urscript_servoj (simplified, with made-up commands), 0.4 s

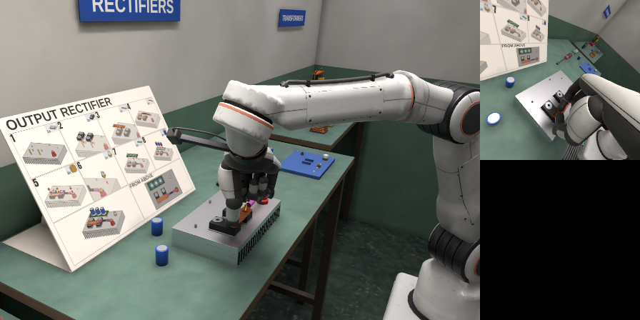R joints -51 18 75 -81 131 69, 487 323 75, 2 0 -100, 37 -93 0, 0, tips 23 53 155, 26 79 157, 9 63 89, -14 60 79, -31 59 72. Torso joints 256. Base. Camera 155 951 476, 43 -83 -36, -87 -48 6
servoj([-0.8922, 0.3226, 1.3041, -1.4097, 2.2786, 1.2087])
rq_move(255)
set_thumb([0.023, 0.053, 0.155])
set_index([0.026, 0.079, 0.157])
set_middle([0.009, 0.063, 0.089])
set_ring([-0.014, 0.060, 0.079])
set_little([-0.031, 0.059, 0.072])
set_torso([0.256])
set_base([0.000, 0.000, 0.0000])

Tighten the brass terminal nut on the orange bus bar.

servoj([-0.8970, 0.2810, 1.3613, -1.3561, 2.1647, 1.1738])
rq_move(253)
set_thumb([0.024, 0.051, 0.155])
set_index([0.025, 0.083, 0.157])
set_ring([-0.014, 0.059, 0.080])
set_little([-0.030, 0.059, 0.073])
set_base([0.000, 0.000, 0.0002])
